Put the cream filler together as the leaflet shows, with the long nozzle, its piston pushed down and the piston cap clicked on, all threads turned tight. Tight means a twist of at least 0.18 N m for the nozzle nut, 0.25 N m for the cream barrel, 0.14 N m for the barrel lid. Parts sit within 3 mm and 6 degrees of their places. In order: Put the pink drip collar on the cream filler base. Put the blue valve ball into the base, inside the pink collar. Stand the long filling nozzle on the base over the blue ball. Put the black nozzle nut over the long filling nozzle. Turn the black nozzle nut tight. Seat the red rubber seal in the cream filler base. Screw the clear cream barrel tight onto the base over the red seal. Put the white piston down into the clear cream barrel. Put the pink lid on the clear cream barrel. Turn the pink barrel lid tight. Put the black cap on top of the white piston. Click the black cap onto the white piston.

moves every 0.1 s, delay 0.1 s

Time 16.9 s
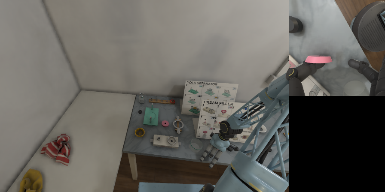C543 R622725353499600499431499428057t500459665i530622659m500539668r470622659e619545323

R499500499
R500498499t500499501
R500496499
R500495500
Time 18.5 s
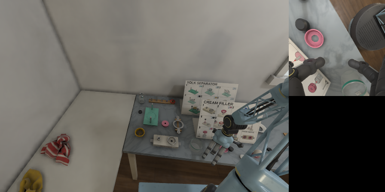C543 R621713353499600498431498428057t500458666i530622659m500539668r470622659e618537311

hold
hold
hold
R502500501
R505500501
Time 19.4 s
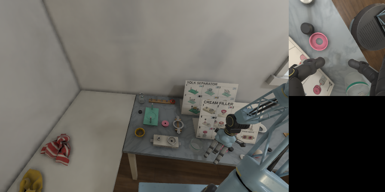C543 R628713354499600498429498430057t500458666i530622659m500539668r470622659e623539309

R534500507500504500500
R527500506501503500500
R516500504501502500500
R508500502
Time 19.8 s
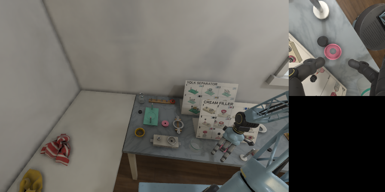C543 R641713357498600499426498433057t500458666i530622659m500539668r470622659e629542305

R503499500
hold
hold
hold
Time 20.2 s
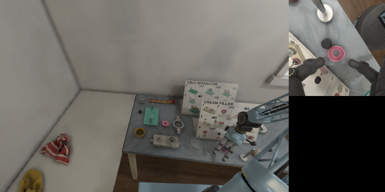C543 R643713357498600499425498434057t500458666i530622659m500539668r470622659e629542305

R500510500
R500519499
R500524500
R500522500
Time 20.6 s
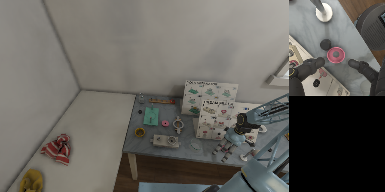C543 R643718357498600499425498434057t500458666i530622659m500539668r470622659e632546309

R499517500
R500512500
R500507499
R499504500
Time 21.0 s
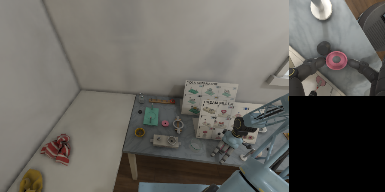C543 R643725357498600499425498434057t500458666i530622659m500539668r470622659e633550313

hold
hold
R499503499499500500500t500503495i500503498m500497495r500503497
R499505499t500507493m500494493
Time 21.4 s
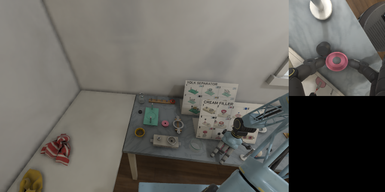C543 R643725357499600499425499434057t500459665i530622659m500539668r470622659e633550313

R500506499t500510493m500491493
R500505500t500503501i500501499m500499501r500503497
Rt500501504i500496503m500495502r500501499
R500502499t500503504i500493506m500489500r500496503
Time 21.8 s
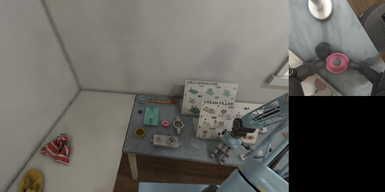C543 R643727358499600499425498434052t500462660i530624657m500538663r470621660e633551315

Rt500504503i500493506m500487498r500493506
R499504499t500506500i500492506m500488495r500492506
Rt500507498i500492506r500495504
R499504499i500492506r500496503
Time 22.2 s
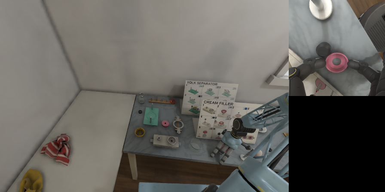C543 R643726358499600499425499434051t500462662i530616664m500536664r470612667e632551315

R499502499t500506498i500492505r500495503
R499499499i500492505r500497502
R500496499i500492505
R500494499i500492505m500491498r500496502
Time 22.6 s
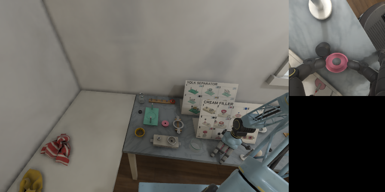C543 R643726357499600499425498434048t500462661i530606671m500533661r470609670e633550314

R500491500
R499487500
R499484500t500505498m500491496r500496502
R500483500i500499500r500495503
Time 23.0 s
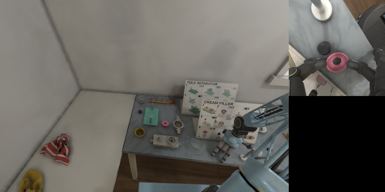C543 R642722357499600499425498434047t500464661i530600675m500534662r470605672e631547310

R501485501
R500488500i500499500r500496502
R500493500i500497501
hold
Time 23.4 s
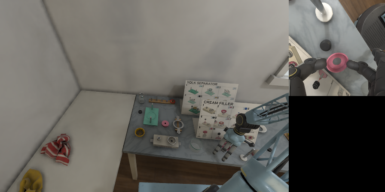C543 R642716357499600499425498434046t500464660i530598675m500534662r470599675e630544307

Ri500497501r500498501
hold
hold
R500498500
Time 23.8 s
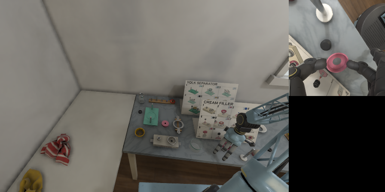C543 R643716357499600499425498434046t500464660i530595676m500534662r470597676e630544307

R500495500
R498488500
R496481501
R488476502
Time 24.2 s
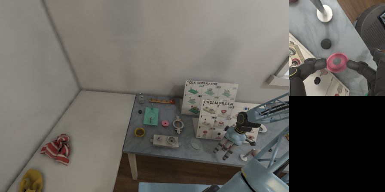C543 R642712357499600499425498434046t500464660i530595676m500534662r470597676e629542305

R478477502
R465483504499500501500
R455489506
R449495507499500501500
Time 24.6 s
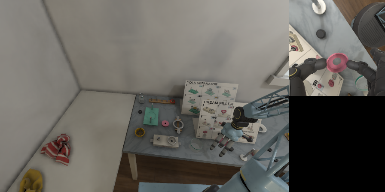C543 R628703359498600498425497434046t500464660i530595676m500534662r470597676e619534304

R445498507499500501500
R443500507
R442500507499500502500
R442499507
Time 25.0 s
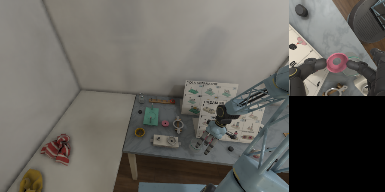C543 R604703362497600497425496434046t500464660i530595676m500534662r470597676e608530312

R443499507499500502500e471496520
R442500508e470497521
R442500508499500501500
R443500507499500501500
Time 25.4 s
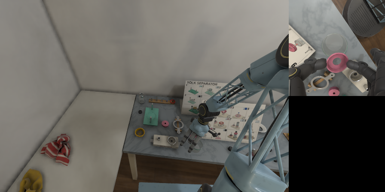C543 R580703365496600496425494434046t500464660i530595676m500534662r470597676e595529321

R443499507499500502500
R443499508
R443499508499499501500
R443500507499499501500
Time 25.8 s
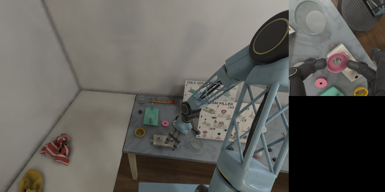C543 R555703369494600494425492434046t500464660i530595676m500534662r470597676e582529328

R444501507499500502500
R448502506m500490495r500499500
R454504506499500501500
R465506505
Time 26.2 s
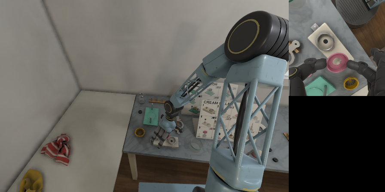C543 R533704371493599493425490434046t500464660i530595676m500534662r470596676e570532335

R477508503500500501500r500499500
R489506501
R496504500
hold
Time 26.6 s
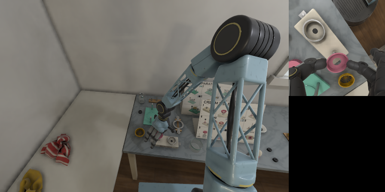C543 R527706372493599493425489434046t500464660i530595676m500534662r470595676e566534339

hold
hold
R500500500
R500502500
R502511500500500501500
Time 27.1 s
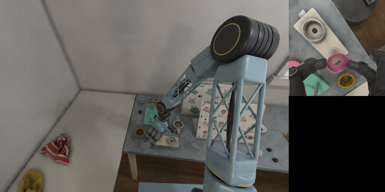C543 R527706372492599493425489434046t500464660i530595676m500534662r470595676e566534339

R503521500
R503525500501500501500
R502522500
R501517499
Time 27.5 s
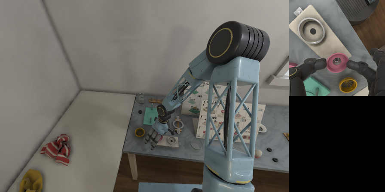C543 R527714372491599493426489434046t500464660i530595676m500534662r470595676e566539344

R501512500
R500507500
R500503500
R500502500
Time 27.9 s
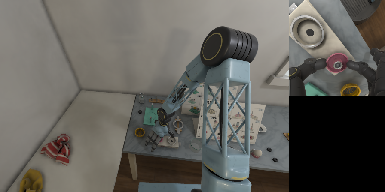C543 R528719372491599493426489434046t500464660i530595676m500534661r470595676e564543348

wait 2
R499501500t500502500m500495499
Rt500501500m500499500
R499499499t500500501m500501501
R499496499t500499501m500501502
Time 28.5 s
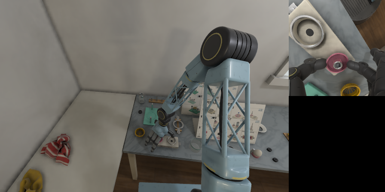C543 R528719372491599493426489434046t500464659i530595676m500534661r470595676e564542348

R499494499t500499502m500502503
R499492499t500498502m500502503
R500489500t500493509i500502499m500505508r500502499
R500486500t500492512i500515492m500508512r500515492
